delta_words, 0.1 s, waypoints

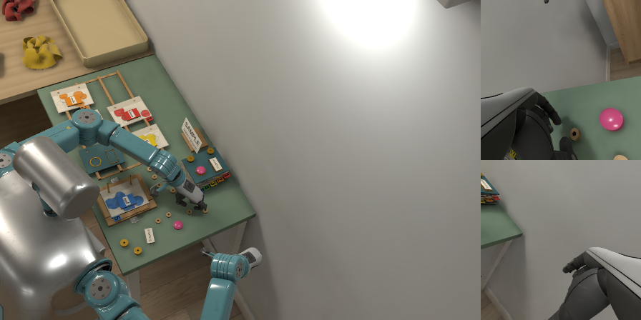R 197 1490 629, 0 100 0, 77 0 64, 72, tips 15 -12 123, 16 106 124, 6 44 74. L 29 1640 909, -1 100 0, -97 -1 26, 13, tips 17 -27 107, 17 -67 108, 6 -43 74. Base. Camera 1665, 10 82 56, 99 -12 0

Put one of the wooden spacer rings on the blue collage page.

R right 0 close 1t500500500i500500500m500500500 L left 1 down 17 near 5 tipaway 0 open 1t500500500i499500500m499500500 B500500500
